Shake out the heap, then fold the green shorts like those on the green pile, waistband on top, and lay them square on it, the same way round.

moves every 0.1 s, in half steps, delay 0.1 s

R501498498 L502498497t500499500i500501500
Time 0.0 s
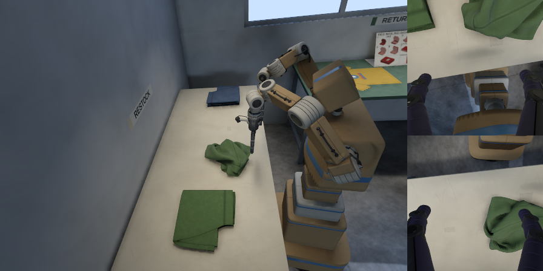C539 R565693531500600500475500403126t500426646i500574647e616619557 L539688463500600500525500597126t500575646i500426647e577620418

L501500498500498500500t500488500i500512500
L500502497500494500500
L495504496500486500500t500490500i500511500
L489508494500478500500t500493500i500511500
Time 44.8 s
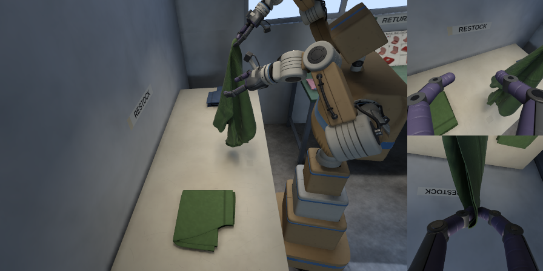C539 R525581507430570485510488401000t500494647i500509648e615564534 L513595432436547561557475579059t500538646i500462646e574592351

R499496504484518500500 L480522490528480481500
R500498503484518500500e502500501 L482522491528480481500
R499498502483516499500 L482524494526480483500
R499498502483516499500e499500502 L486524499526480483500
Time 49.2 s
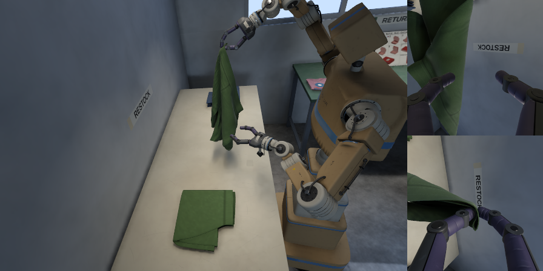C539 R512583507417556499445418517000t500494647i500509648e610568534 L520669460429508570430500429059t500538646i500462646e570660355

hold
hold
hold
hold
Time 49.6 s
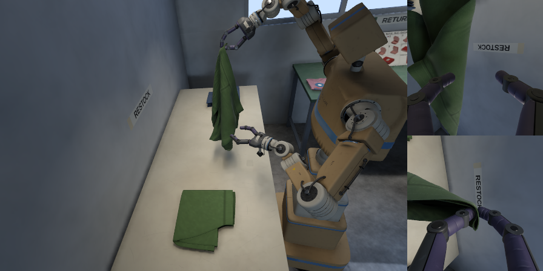C539 R512583507417556499445418517000t500494647i500509648e610568534 L520669460429508570430500429059t500538646i500462646e570660355

hold
hold
hold
hold
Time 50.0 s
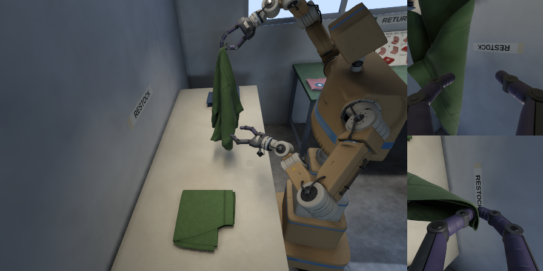C539 R512583507417556499445418517000t500494647i500509648e610568534 L520669460429508570430500429059t500538646i500462646e570660355

hold
hold
hold
hold
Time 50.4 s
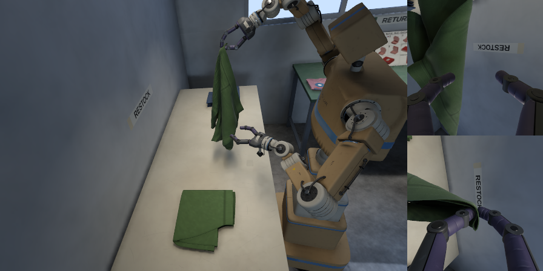C539 R512583507417556499445418517000t500494647i500509648e610568534 L520669460429508570430500429059t500538646i500462646e570660355

hold
hold
hold
hold
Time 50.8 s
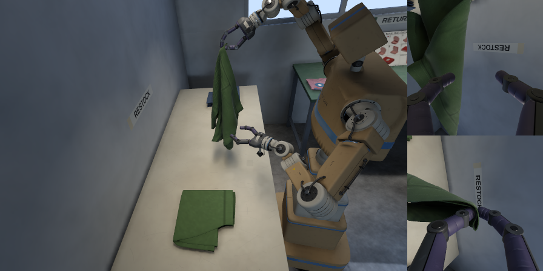C539 R512583507417556499445418517000t500494647i500509648e610568534 L520669460429508570430500429059t500538646i500462646e570660355

hold
hold
hold
hold
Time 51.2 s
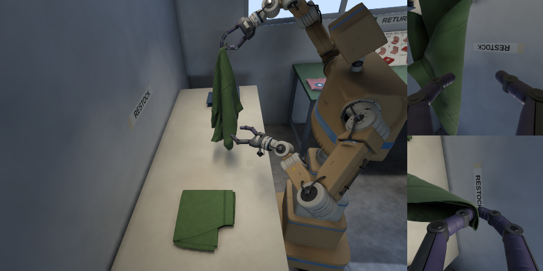C539 R512583507417556499445418517000t500494647i500509648e610568534 L520669460429508570430500429059t500538646i500462646e570660355

hold
hold
hold
hold
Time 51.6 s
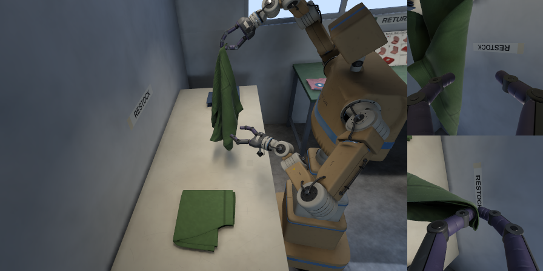C539 R512583507417556499445418517000t500494647i500509648e610568534 L520669460429508570430500429059t500538646i500462646e570660355

hold
hold
hold
hold
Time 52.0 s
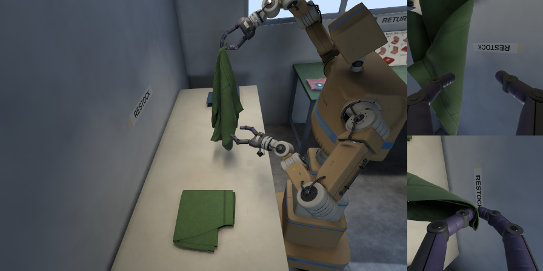C539 R512583507417556499445418517000t500494647i500509648e610568534 L520669460429508570430500429059t500538646i500462646e570660355

hold
hold
hold
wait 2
R503498502496502502500
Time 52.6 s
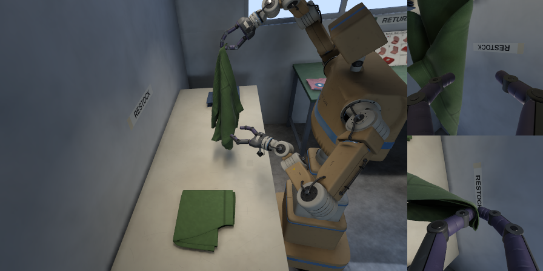C539 R512583507417556499445418517000t500494647i500509648e610568534 L520669460429508570430500429059t500538646i500462646e570660355

R502498501493504502500
R496498502488508503500
R492498501481514505500
R489498501477516507500
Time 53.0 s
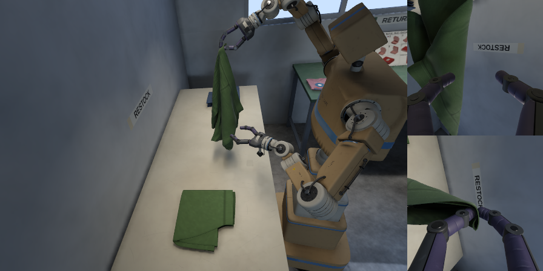C539 R511583507416555499447419525000t500494647i500509648e609568534 L520669460429508570430500429059t500538646i500462646e570660355

R489496501474518507500
R488496503472518506500
R486496502471518508500
R486498502471518508500
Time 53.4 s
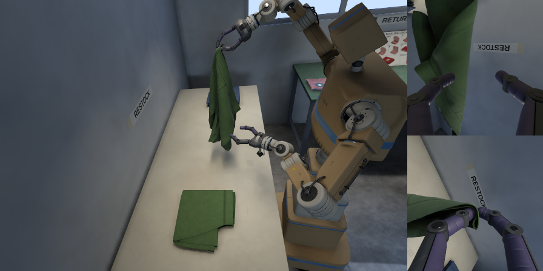C539 R507583507414551500456424548000t500494647i500509648e607570534 L520669460429508570430500429059t500538646i500462646e570660355

R486498502471518508500
R486496502470518509500
R486496502471516508500
R486498502471516508500
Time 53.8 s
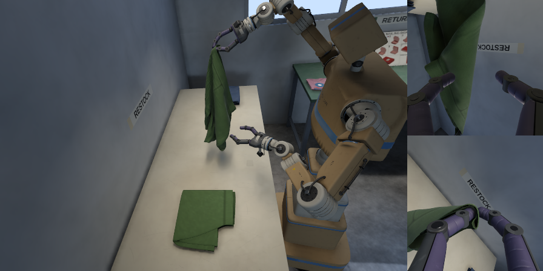C539 R503583507411546502468435569000t500494647i500509648e604573534 L520669460429508570430500429059t500538646i500462646e570660355

R486500502471516508500
R488498503470516509500
R488498503470516509500
R488498503470516509500
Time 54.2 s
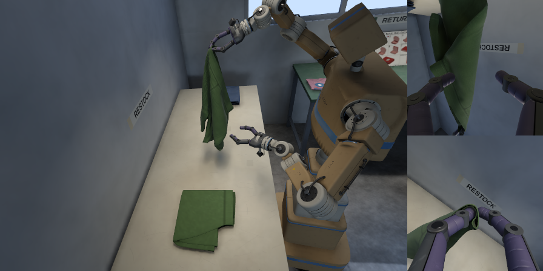C539 R499583506409542502480451585000t500494647i500509648e597580535 L520669460429508570430500429059t500538646i500462646e570660355

R486496502470514509500
R486496502470514509500
R486496502470514509500
R489496501473512509500
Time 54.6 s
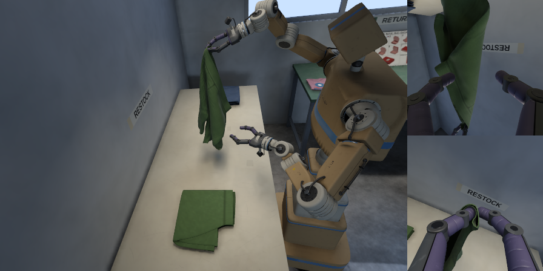C539 R495583507407537503492471595000t500494647i500509647e591589535 L520669460429508570430500429059t500538646i500462646e570660355

R492496501477510507500
R496496502483508505500
R500496503489506504500
hold
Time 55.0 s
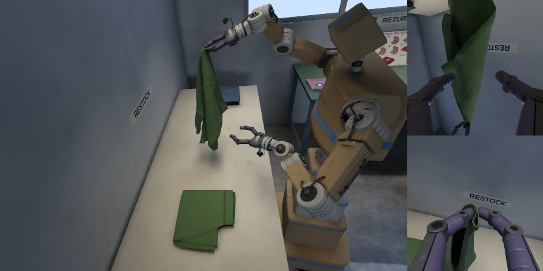C539 R492583507406535505499485599000t500494647i500509647e588594534 L520669460429508570430500429059t500538646i500462646e570660355

hold
hold
hold
hold
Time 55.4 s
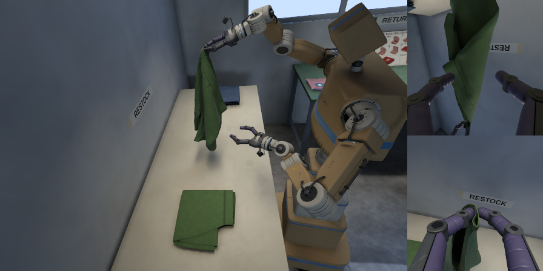C539 R492583507406534505500487599000t500494647i500509647e588595535 L520669460429508570430500429059t500538646i500462646e570660355

hold
hold
hold
hold
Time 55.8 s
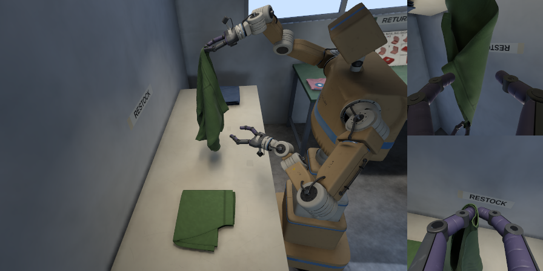C539 R492583507406534505500487599000t500494647i500509647e588595535 L520669460429508570430500429059t500538646i500462646e570660355

hold
hold
hold
hold
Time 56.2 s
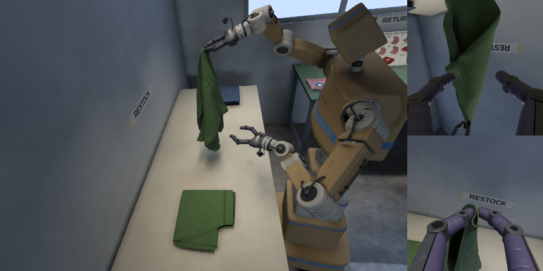C539 R492583507406534505500487599000t500494647i500509647e588595535 L520669460429508570430500429059t500538646i500462646e570660355

hold
hold
hold
hold
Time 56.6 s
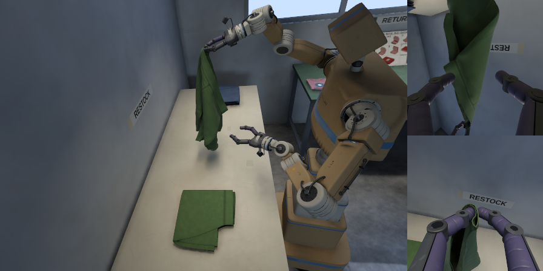C539 R492583507406534505500487599000t500494647i500509647e588595535 L520669460429508570430500429059t500538646i500462646e570660355

hold
hold
hold
hold
